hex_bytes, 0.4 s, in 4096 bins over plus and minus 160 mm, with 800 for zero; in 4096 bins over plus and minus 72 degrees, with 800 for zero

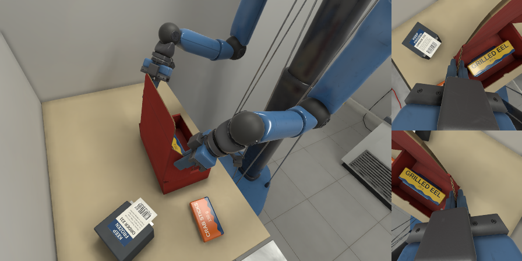R -114 502 602, -29 81 -51, -93 -11 34, 8. L 19 503 327, -60 80 7, 27 11 96, 7. Base. Camera 1559, 9 74 67, 99 -12 0

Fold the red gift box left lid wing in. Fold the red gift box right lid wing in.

78769080D630840ABAEAD77C95D8119B283B558F04800800800
